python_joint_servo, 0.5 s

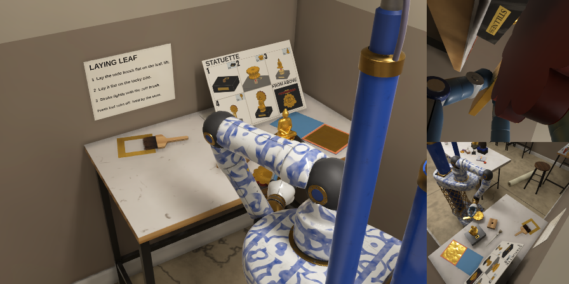R joints 2 85 -12 122 64 -90 31, 366 -313 843, 34 -94 0, -2 -1 100, 4, tips 0 -14 146, 7 5 144, -4 6 144. Torso joints 589. Base. Camera -294 720 1763, 59 -60 -55, -73 -69 -3
arm.servo_j([0.030, 1.486, -0.216, 2.129, 1.121, -1.568, 0.539])
arm.gripper.move(0.004)
arm.move_thumb(0.000, -0.014, 0.146)
arm.move_index(0.007, 0.005, 0.144)
arm.move_middle(-0.004, 0.006, 0.144)
torso.move(0.589)
base.move(0.000, 0.000, 0.000)

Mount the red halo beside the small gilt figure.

arm.servo_j([0.046, 1.255, -0.121, 2.110, 1.301, -1.555, 0.556])
arm.gripper.move(0.021)
arm.move_thumb(0.000, 0.012, 0.130)
arm.move_index(-0.018, -0.010, 0.123)
arm.move_middle(0.021, -0.012, 0.121)
